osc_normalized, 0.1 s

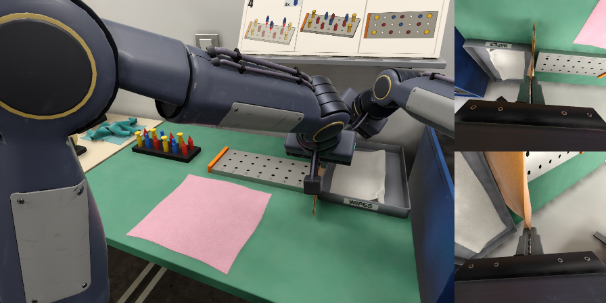R 713 0 133, 57 49 -66, 0 80 60, 2. L 528 5 136, 65 1 -76, -1 100 0, 2. Base. Camera 12 -51 451, 77 40 -49, 43 -90 -7

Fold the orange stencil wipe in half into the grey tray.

[0.049, -0.032, -0.031, 0.000, 0.000, 0.000, 1.00, 0.046, -0.035, -0.032, -0.017, 0.007, -0.012, 1.00, 0.000, 0.000, 0.000]
